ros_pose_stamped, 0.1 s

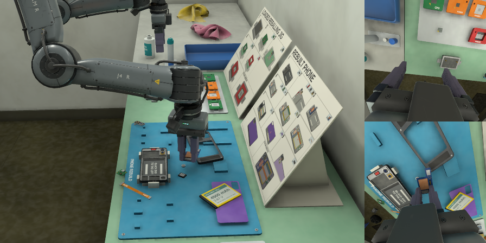R 405 -303 53, 0 0 -100, 96 -28 0, 21. L 330 335 146, 2 -2 -100, -4 -100 2, 94. Base. Camera 358 -1350 706, 3 88 -47, 100 -3 -1
right_pose: {position: {x: 0.4048, y: -0.3035, z: 0.0529}, orientation: {x: 0.800, y: 0.600, z: 0.001, w: 0.001}}
right_gripper: {position: 0.0211}
left_pose: {position: {x: 0.3297, y: 0.3350, z: 0.1458}, orientation: {x: 1.000, y: -0.020, z: 0.012, w: 0.010}}
left_gripper: {position: 0.0940}
base: {forward: 0.0000, left: 0.0000, turn_left: 0.000}

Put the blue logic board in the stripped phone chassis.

right_pose: {position: {x: 0.3809, y: -0.2886, z: 0.0531}, orientation: {x: 0.862, y: 0.508, z: -0.003, w: -0.002}}
right_gripper: {position: 0.0200}
left_pose: {position: {x: 0.3296, y: 0.3352, z: 0.1459}, orientation: {x: 1.000, y: -0.020, z: 0.012, w: 0.010}}
base: {forward: -0.0001, left: 0.0001, turn_left: 0.000}
